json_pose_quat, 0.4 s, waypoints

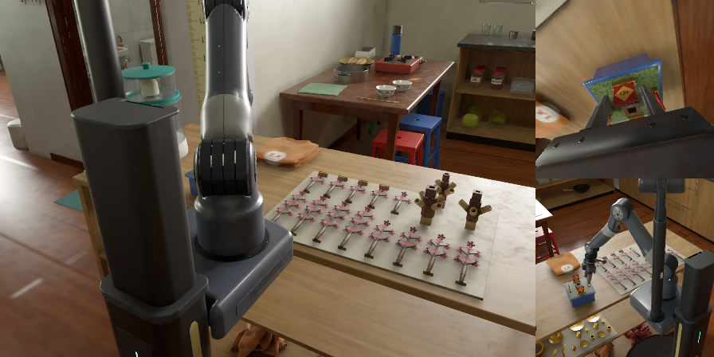R 447 287 896, 4 25 -97, -98 19 0, 54. Base. Camera -543 -474 1449, 76 48 -44, 52 -85 -3
{"arm": {"position": [0.447, 0.287, 0.896], "rotation": [0.096, -0.633, 0.764, 0.082], "gripper": 0.054}, "base": [0.000, 0.000, 0.000]}

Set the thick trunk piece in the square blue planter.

{"arm": {"position": [0.446, 0.283, 0.908], "rotation": [0.098, -0.632, 0.764, 0.083]}}
